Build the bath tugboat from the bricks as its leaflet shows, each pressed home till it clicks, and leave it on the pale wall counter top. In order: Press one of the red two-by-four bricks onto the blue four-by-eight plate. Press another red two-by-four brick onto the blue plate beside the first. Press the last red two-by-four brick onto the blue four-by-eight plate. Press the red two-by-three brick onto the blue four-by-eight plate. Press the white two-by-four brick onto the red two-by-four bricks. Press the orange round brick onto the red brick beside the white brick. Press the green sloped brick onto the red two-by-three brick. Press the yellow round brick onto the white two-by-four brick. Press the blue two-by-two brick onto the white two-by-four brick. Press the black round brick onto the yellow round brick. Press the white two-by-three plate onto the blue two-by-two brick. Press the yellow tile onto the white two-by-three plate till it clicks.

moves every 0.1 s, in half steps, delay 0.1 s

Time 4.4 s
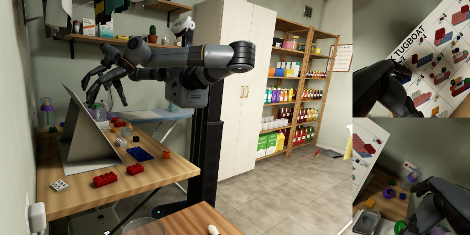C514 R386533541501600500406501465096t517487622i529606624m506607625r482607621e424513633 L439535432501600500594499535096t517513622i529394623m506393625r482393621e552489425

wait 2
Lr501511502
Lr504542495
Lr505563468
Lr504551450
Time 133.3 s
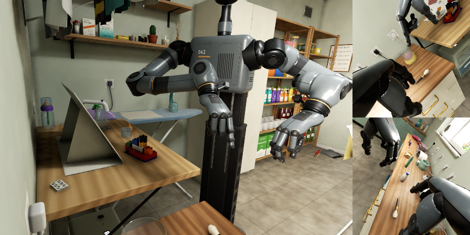C514 R535552399502600500529500404070t517487622i529604624m506543577r487540566e458519480 L581557386500600500593500538041t517482623i526424624m506425624r487460567e664510459

R477504494500506502500t500511502i499489501
R451510488501514504500i499491499
R428516482503524504500t500511500
R409522477503528504500t500510495i500494493
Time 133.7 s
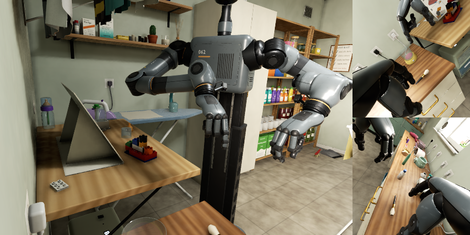C514 R527553397500600501521501402053t517498624i528591625m506544575r487540566e455519482 L581557386500600500593500538041t517482623i526424624m506425624r487460567e664510459

R398526475501530506500t500510490i499490486
R394528474501534508500t500511485i499489486
R392526474503534508500t500510489i500493492
R393528478503534508500t500506499i500495500m500500499r500501499e486492513
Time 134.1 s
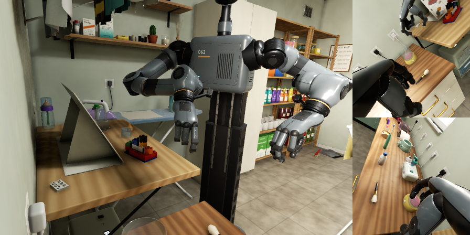C514 R504559391496600503497503400032t517513612i527578611m506544575r487540566e452519487 L581557386500600500593500538041t517482623i526424624m506425624r487460567e664510459

R393528480501534508500t500500498i500499499m500499500r500500501
R391526480501534508500t500500499i500500499m500499500r500500501
R389526483501534508500t501508497i500493497m500500498r500500499
R392526484501532508500t500500498i500500499m500501500r500501500
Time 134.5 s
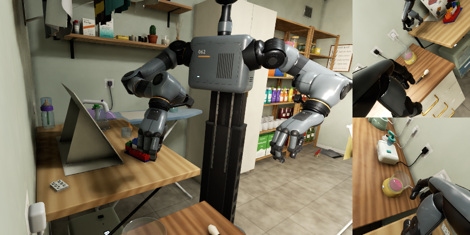C514 R480565386492599507470504405027t517516609i527576610m506543575r487540567e450518488 L581557386500600500593500538041t517482623i526424624m506425624r487460567e664510459

R390526487502530510500t500501499i500497498
R390524489500530510500t499497499i500503500r500500501e497492494
R390524489497530509500m500500501e497492492
R393524490497528509500t500499500e502494489
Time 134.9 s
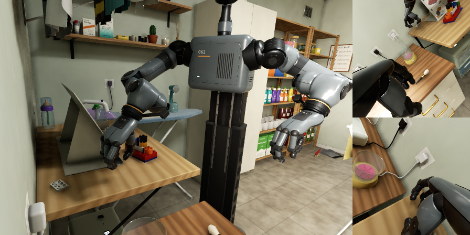C514 R455571383488599510448503414025t517518608i526574609m506544575r487541567e450517487 L581557386500600500593500538041t517482623i526424624m506425624r487460567e664510459

R397522494499526506500
R410522495499524506500
R426522495497520507500
R442518496497514505500
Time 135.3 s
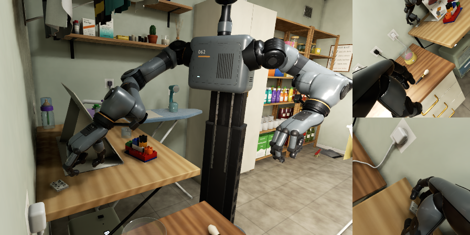C514 R433576382485598513433499426026t517517608i527575609m506544575r487540567e452516484 L581557386500600500593500538041t517482623i526424624m506425624r487460567e664510459

R455514496499510504500
R467510498499508504500
R477508498498506502500
R488504500
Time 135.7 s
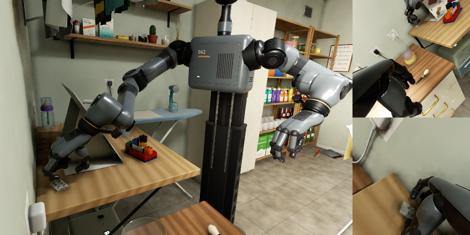C514 R423579381484598513427497432026t517517608i527575609m506544575r487540567e454516481 L581557386500600500593500538041t517482623i526424624m506425624r487460567e664510459

R496502501
hold
R500500500
Rt500501500i500499500
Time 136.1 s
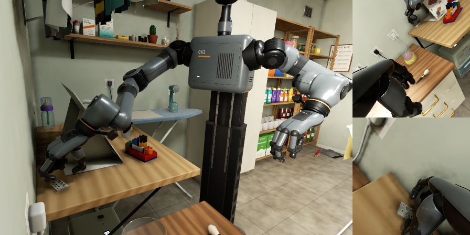C514 R422580381484598513427497432026t517517608i527575609m506544575r487540567e454516481 L581557386500600500593500538041t517482623i526424624m506425624r487460567e664510459

R498506500t500502500i500498500
R494514501t500504499i500496499m500500498r500500498
R490524502t500502500i500499500m500500499r500500499
R488532500500498500500m500499500r500500501
R488532502t500499500m500500501r500500501
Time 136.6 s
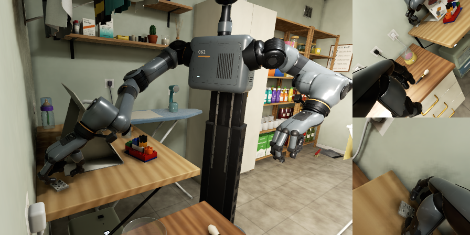C514 R421584381484598513427497432022t517520608i526572609m506544574r487540566e456517480 L581557386500600500593500538041t517482623i526424624m506425624r487460567e664510459

R494526501
R498516500
R500506500500500502500
hold
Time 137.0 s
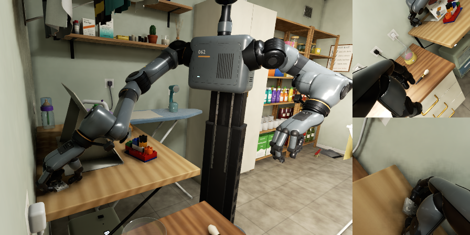C514 R419588381483598513427497432023t517519607i526573609m506544575r487540567e458518479 L581557386500600500593500538041t517482623i526424624m506425624r487460567e664510459

hold
hold
Rt500505500i500495500
hold
hold
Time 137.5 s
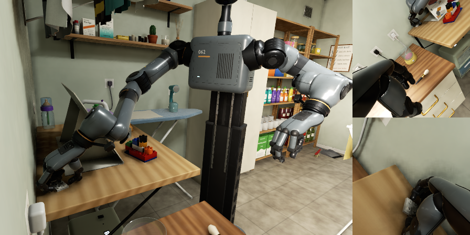C514 R420589381483598513427496432018t517522607i526569608m506544575r487540567e458518479 L581557386500600500593500538041t517482623i526424624m506425624r487460567e664510459

Rt500502500i500496500
Ri500496500
Rt500498500i500500501
Rt500501499i500498499m500500499r500500499
Rt501503499i500496499m500500498r500500498
R500492500t501504499m500500497r500500498
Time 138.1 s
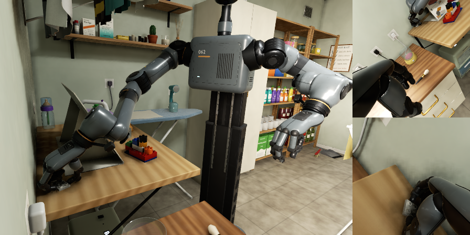C514 R420589381483598513427496432015t517524607i526566608m506544574r487540566e458518479 L581557386500600500593500538041t517482623i526424624m506425624r487460567e664510459

R500476500r500500498
R504462499t500504499i499495498e479486508
R514456498500502500500t500505499m500500499r500500499
R537448493500504498500i499493498m500500499r500500499
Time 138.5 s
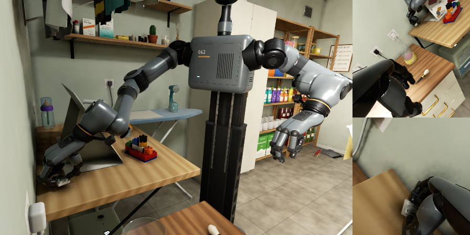C514 R421582381483598513427496432014t517525608i526566609m506544572r487540564e454516481 L581557386500600500593500538041t517482623i526424624m506425624r487460567e664510459

R565438487500506498500t501506498m500500498r500500498
R585432485502508498500t501507498i499492497
R595430487500508498500t501508497i499491496m500500498r500501498
R597432507497506496500t501509497e496494501
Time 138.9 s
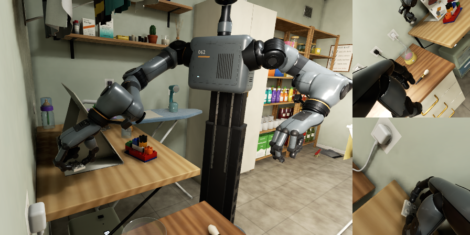C514 R438567378485598513423497436014t517525608i526566609m506544570r487541562e455514479 L581557386500600501593500538041t517482623i526424624m506425624r487460567e664510459

R589434535495502493500i499490495e482502523
R574446566492500491500t501510496e470516552
R557460594490498492500t501511496i499489495m500500499e463524578
R540478611492498491500r500500499e464526594
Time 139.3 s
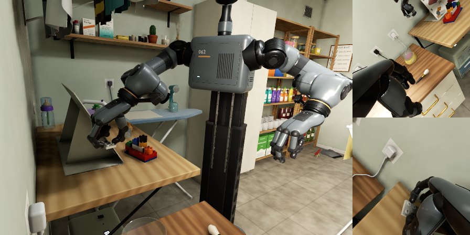C514 R455555391490599506423496436014t517525608i526566609m506544569r487541561e448517490 L581558386500600501593500538041t517482623i526424624m506425624r487460567e664510459

R529492617494498491500t502512495i499488494e469524603
R521504620497498492500e474520608
R515512619499500494500t502513495i499487494m500500499e481512611
R511520620499502494500e486502616
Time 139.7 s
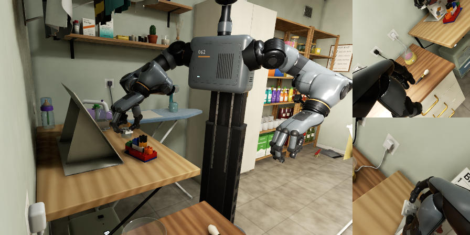C514 R460555417496600501424497436014t517525608i526566609m506544568r487541560e442522514 L581557386500600501593500538041t517482623i526424624m506425624r487460567e664510459

R508526618499500494500t502514494i499486493m500500499r500500499
R505536611499500496500
R505548599499500496500t503516493i499485492m500500499
R504550568
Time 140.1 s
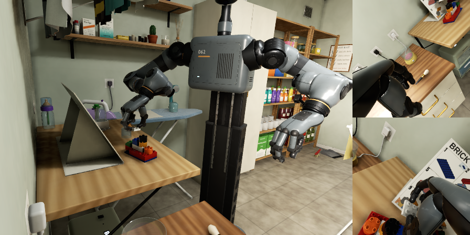C514 R462563441499600499423499436014t517525608i526566609m506544567r487541559e442519540 L581557386500600500593500538041t517482623i526424624m506425624r487460567e664510459

R502544534t502515494m500500498r500501498
R500530512t502513494i499487493m500501498
R498512502502502500500t501510496i499490495m500501498r500501498
hold
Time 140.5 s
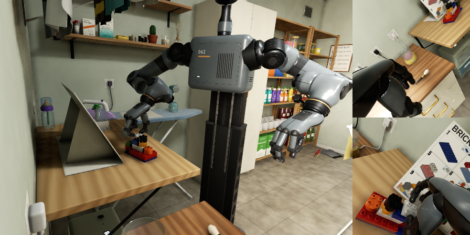C514 R462569446500600500423500436014t517525608i526566609m506545564r486542557e443519545 L581557386500600500593500538041t517482623i526424624m506425624r487460567e664510459

Rm500500499
hold
hold
R505502493514502508500
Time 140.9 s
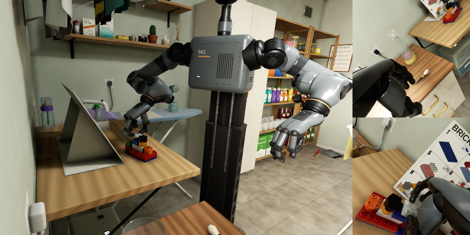C514 R462569446500600500423500436014t517525608i526566609m506545564r486543557e443519545 L581557386500600500593500538041t517482623i526424624m506425624r487460567e664510459

R510504490525504514500e499526433
R510504490518504509500t502511496i499489495e499518449
R505504495t502510496i499490495
R502504500
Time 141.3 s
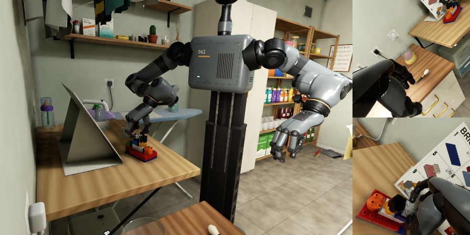C514 R463570445493599512421502438014t517525608i526566609m506545564r486543557e443523536 L581558386500600501593500538041t517482623i526424624m506425624r487460567e664510459

R500504502
R500506502
R500506500
hold
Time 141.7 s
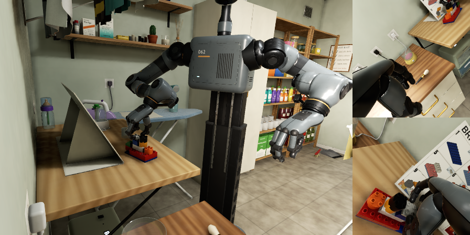C514 R463571445493599512421502438014t517525608i526566609m506545564r486543557e444523536 L581557386500600500593500538041t517482623i526424624m506425624r487460567e664510459

Rt502512495i499488494
R500504500t502514494i499486493
Rt502512495i499488494r500500499
Rt502515494i499486493
R500508500t503517493i499484492
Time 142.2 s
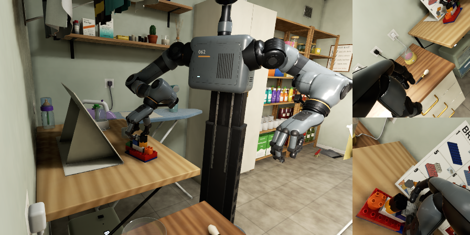C514 R463571445493599512421502438014t517525608i526566609m506545564r486543556e444523536 L581557386500600500593500538041t517482623i526424624m506425624r487460567e664510459

R500514500t503519492i499482490
R500518500t503521491i498481489
R500520500
R498518500
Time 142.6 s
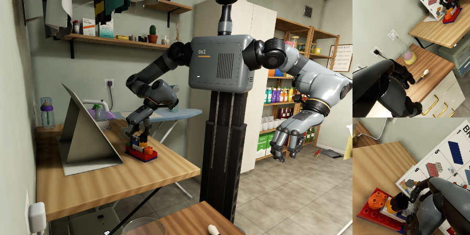C514 R463572445493599511421501438014t516525608i526566609m506545564r486543556e444524536 L582557387500600500593500538041t517482623i526424624m506425624r487460567e664510459

hold
R498510500
R498504500
R498498500
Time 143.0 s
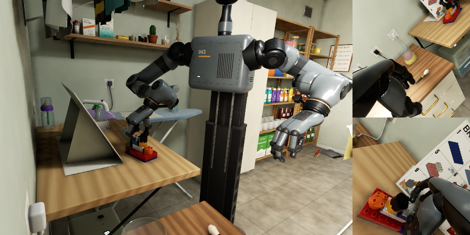C514 R463572445493599511421502438014t516525608i526566609m506545564r486543556e444524536 L581557386500600500593500538041t517482623i526424624m506425624r487460567e664510459

R498494500
R500492500t504519492i498482490
Rt504514494i499486493m500500499r500501500
Rt503510496i499490495
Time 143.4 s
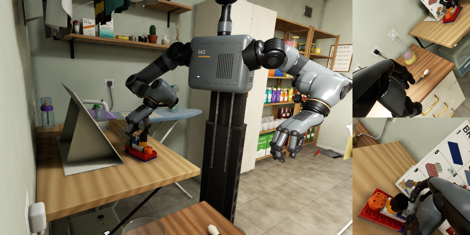C514 R463571445493599512421502438014t516525608i526566609m506545563r486543556e444523535 L581557386500600500593500538041t517482623i526424624m506425624r487460567e664510459

hold
hold
R498504502t501506498i499494498
R500506502t500501500i500499500
Rt500499500i500501500
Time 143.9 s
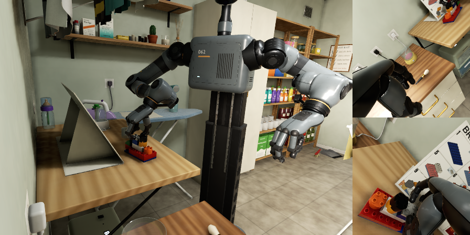C514 R463571445493599512421502438014t517525608i526566609m506545563r486544556e444523536 L581557386500600500593500538041t517482623i526424624m506425624r487460567e664510459

Rt500498500i500502500
R500502500t500497500i500503500
R500500500t500497500i500504500m500500501
R500492500t501494500i501508500m500499505r500498504
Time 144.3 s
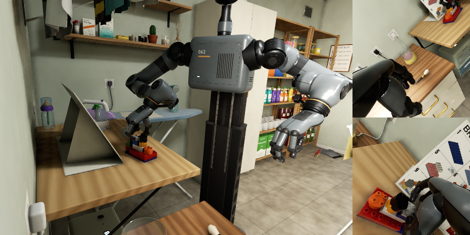C514 R463572445493599512421502438018t517522608i526568610m506545563r486544556e444524536 L581557386500600500593500538041t517482623i526424624m506425624r487460567e664510459

R500484500m500500506r500499505
Rt500497499m500500506r500497507
R500496500i500501499m500500506r500498507
Rm500500505r500499505
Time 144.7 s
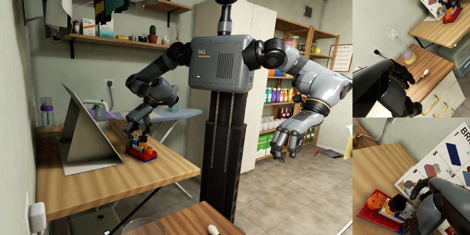C514 R463570445493599512421502438026t517517608i527575610m506544569r487541562e444523536 L581557386500600500593500538041t517482623i526424624m506425624r487460567e664510459

Rm500499504r500500503
R500498500
R500484500
R498470502m500500501
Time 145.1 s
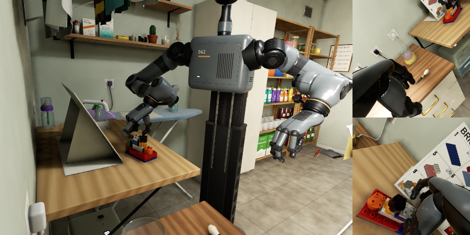C514 R463569445493599512421502438025t517517607i527575609m506543574r487540566e444523535 L581557386500600500593500538041t517482623i526424624m506425624r487460567e664510459

R487462506502496500500e483474507
R470456511502492498500
R439452525503484491500
R413450537504476489500
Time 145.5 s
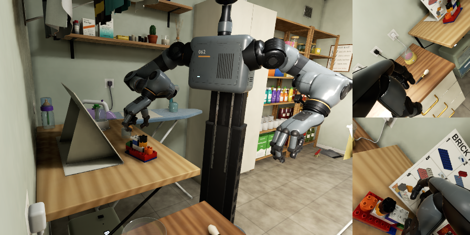C514 R458560447495599512424504435025t517517607i527575609m506543575r487540566e439513542 L582558386500600501593500538041t517482623i526424624m506425624r487460567e664510459

R403450547504472487500
R405454551504472487500
R427464545503476491500
R452476537501482494500
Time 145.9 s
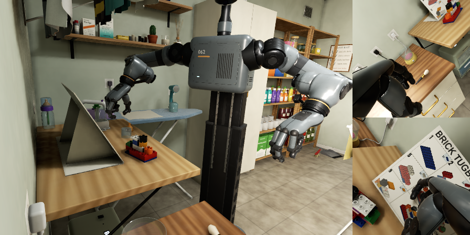C514 R438550457501599515440512421025t517517607i527575609m506544575r487540566e439484561 L581557387500600500593500537041t517482623i526424624m506425624r487460567e664510459

R463482533501484494500e523440541
R463482535501486494500e528510546
R455482559499482492500e546566567
R446482587499476492500e564578578
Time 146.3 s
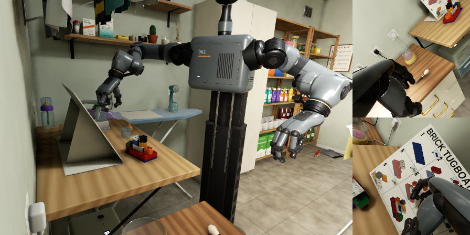C514 R429546465504599515452516414025t517517607i527575609m506544575r487540566e446484572 L582558386500600501593500538041t517482623i526424624m506425624r487460567e664510459

R442484610499472492500 L498498502
R451488616499470492500
R449496613499468492500
R437502606498466490500
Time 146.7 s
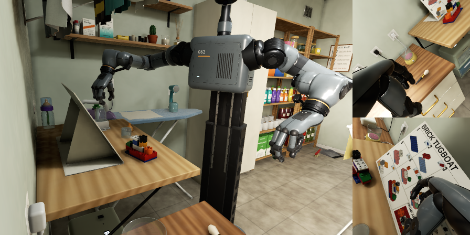C514 R417543489507599514472515405025t517517607i527575609m506544575r487540566e462495585 L581557387500600500593500538041t517482623i526424624m506425624r487460567e664510459

R423510595498462486500
R411520581495458485500
R402534566494458487500 L498500500
R399548552492460487500
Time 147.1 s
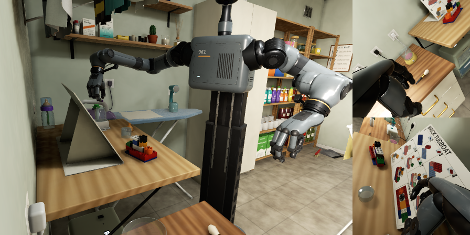C514 R400546509513598512503512401025t517517607i527575609m506544575r487540566e457498581 L581557386500600500593500538041t517482623i526424624m506425624r487460567e664510459

R412566540492466489500
R428586531493474493500
R451602523495482497500
R472608513500488498500
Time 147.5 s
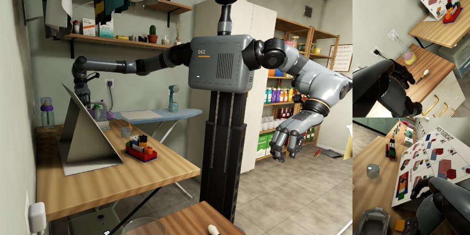C514 R382562517519598509527504404025t517517607i527575609m506544575r487540566e444504563 L581557386500600500593500538041t517482623i526424624m506425624r487460567e664510459

R487592506
R496564501502498502500 L502500500
R500534500
hold
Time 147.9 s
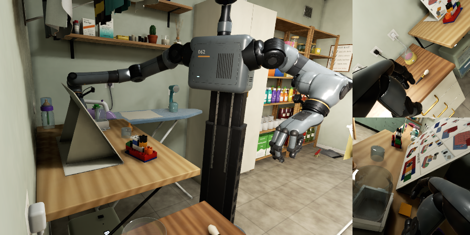C514 R380580518520598509531503405025t517517607i527575609m506544575r487540566e442510554 L581557386500600500593500538041t517482623i526424624m506425624r487460567e664510459

R500502502500500502500
hold
hold
hold
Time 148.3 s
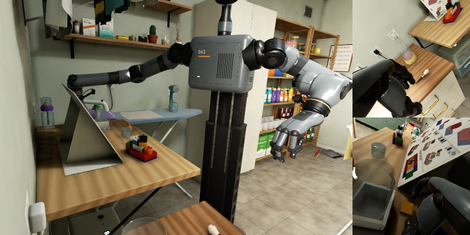C514 R380580518519598510531503405025t517517607i527575609m506544575r487540566e442510554 L581557386500600500593500538041t517482623i526424624m506425624r487460567e664509459

R501512494
R502526487
R505532485
R509530484
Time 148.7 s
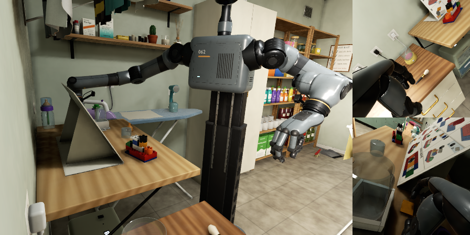C514 R381585516519598510531503405025t517517607i527575609m506544575r487540566e442513551 L581557386500600500593500538041t517482623i526424624m506425624r487460567e664509459

R508526488
R505522493500502502500
R502512498
Ri500500501
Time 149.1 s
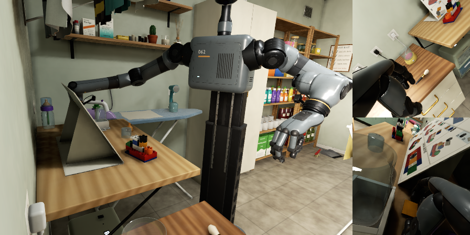C514 R382589514518598510530504405025t517517607i527575608m506544575r487540566e443514551 L582557386500600500593500538041t517482623i526424624m506425624r487460567e664509459

R500504500t501500500
hold
Rt501503500i500498501
Rt500505500i500496501
hold
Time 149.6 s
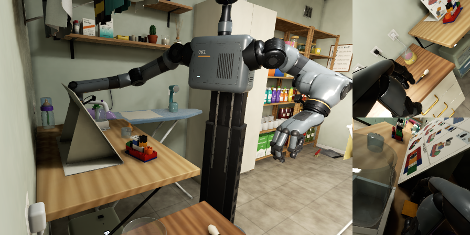C514 R382589514518598509530504405022t518520607i526573608m506544575r487540566e443515551 L582557386500600500593500538041t517482623i526424624m506425624r487460567e664509459

Rt500503500i500496500
Rt500502500i500496500
Rt500502500i500496500
R501504504t500502500i500496501 L498500500
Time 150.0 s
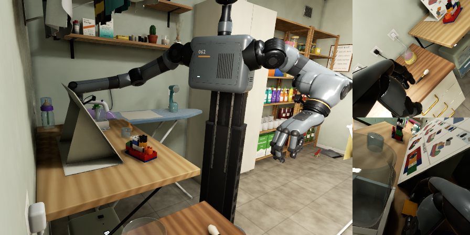C514 R382589514518598509530504405016t518523607i526568608m506544575r487540566e443515551 L582557386500600500593500538041t517482623i526424624m506425624r487460567e664509459

R500504502t500499500i500500501
Rt501506499i500494498m500500498r500500499
R500504502t501514496i499488495m500500497r500500497
R500502502t502519494i499484492m500500497
R498494502m500500497r500500497
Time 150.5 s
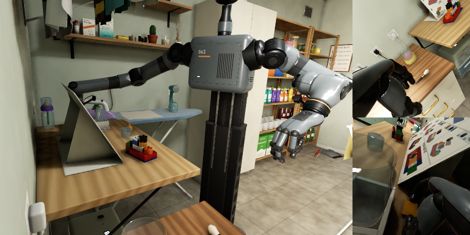C514 R382589514518598510530504405014t517524607i526566608m506544573r487540565e443514551 L581558386500600500593500538041t517482623i526424624m506425624r487460567e664510459

R497482505t502520493i498481491m500500497r500500497
R494470513t503518493i499483492m500500497r500500497
R491462520t502514495i499487494m500500497r500500497
R494458513t502509496i499491496m500500497r500500497
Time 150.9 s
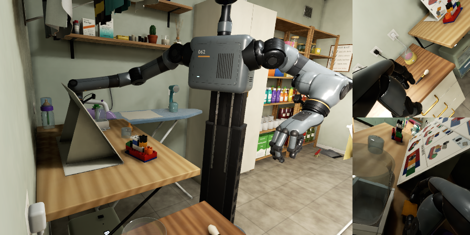C514 R381585516518598510530504405014t516525608i526566609m506544569r487540561e443512553 L581557386500600500593500538041t517482623i526424624m506425624r487460567e664510459

R497452505m500500497
R500428502m500500497r500501498e500464533
R502398500m500500497
R508382497t502510496i499490495m500501498r500501499
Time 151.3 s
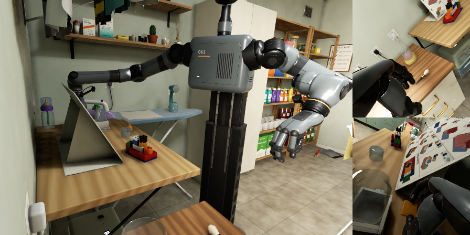C514 R380570517518598510530504405014t517525608i526566609m506544565r487541558e443504560 L581558386500600500593500538041t517482623i526424624m506425624r487460567e664510459

R519386491500504500500t502512495i499488494r500501499
R540410473502514502500t503514494i499486493r500501499
R563442456503522504500t503516494i499485492r500501499
R585478442501530506500t503518493i499483491
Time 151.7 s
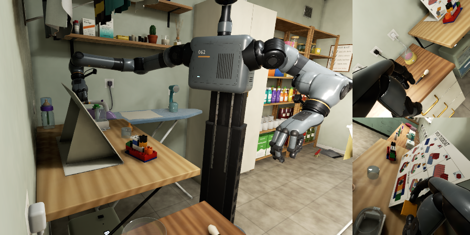C514 R386548513516598510523506403014t517525608i526566609m506545564r487542557e449497572 L581557386500600500593500538041t517482623i526424624m506425624r487460567e664510459

R597504430501536508500t503520491i498482489
R598516424501538508500e551502548
R595520416501538508500t504520491e536492534
R588520410499536508500
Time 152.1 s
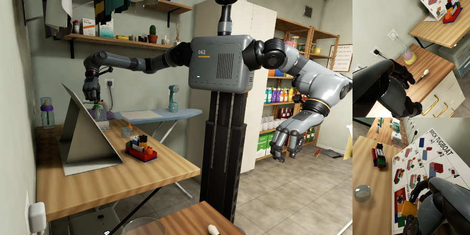C514 R407549498512599508496509400014t516525608i526566609m506545564r486543556e459496583 L581557386500600500593500538041t517482623i526424624m506425624r487460567e664510459

R581520405497536507500 L500500500
R578520399497536507500
R575520397499536508500
R578522401499538508500e455522451
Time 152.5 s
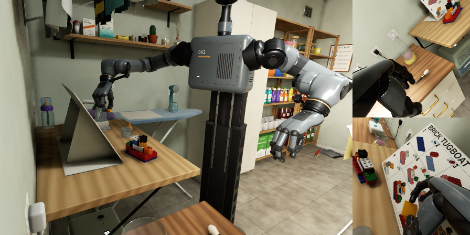C514 R425553476509599506468508405014t516525608i526566609m506545564r486543556e455494580 L581557386500600500593500538041t517482623i526424624m506425624r487460567e664510459

R583524408497540509500e461558440
R589530417495542509500e471588428
R593534427495544509500e487612413
R595534437495542507500
